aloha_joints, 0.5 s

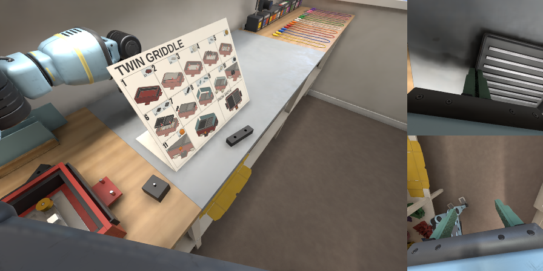R joints 139 106 -93 134 97 -105 -136, 282 -462 114, 1 0 -100, -26 -97 0, 80. L joints 119 36 -96 61 92 -87 -95, 642 325 26, -2 1 -100, 87 -49 -3, 4. Torso joints 381. Base. Head 10 50. Camera 199 13 429, 63 11 -77, 17 -98 0
[2.074, 0.628, -1.669, 1.064, 1.613, -1.510, -1.652, 0.03, 2.418, 1.857, -1.627, 2.345, 1.692, -1.827, -2.376, 0.73, 0.381, 0.000, 0.000, 0.000, 0.175, 0.876]

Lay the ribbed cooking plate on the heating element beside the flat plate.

[2.180, 0.723, -1.672, 1.208, 1.650, -1.596, -1.500, 0.00, 2.419, 1.859, -1.625, 2.347, 1.694, -1.829, -2.375, 0.73, 0.381, 0.000, 0.000, 0.000, 0.174, 0.876]
